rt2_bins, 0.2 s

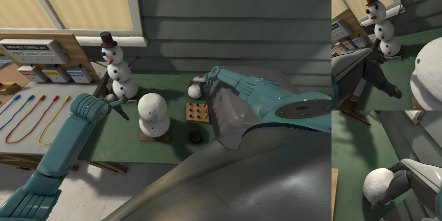R 528 -568 67, 0 0 -100, 99 12 0, 96, tips 15 -12 123, 21 104 125, 4 104 125. L 511 -39 220, 0 -31 -95, -100 0 0, 96, tips 15 12 123, 21 -104 125, 4 -106 125. Base. Head -33 54. Camera 130 -40 651, 49 -32 -81, -55 -84 0

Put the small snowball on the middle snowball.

0 128 128 128 128 128 128 28 128 128 128 128 127 128 128 127 128 128 128 128 128 128 128 0 128 128 128 128 128 128 128 128 128 128 128 128 128 128
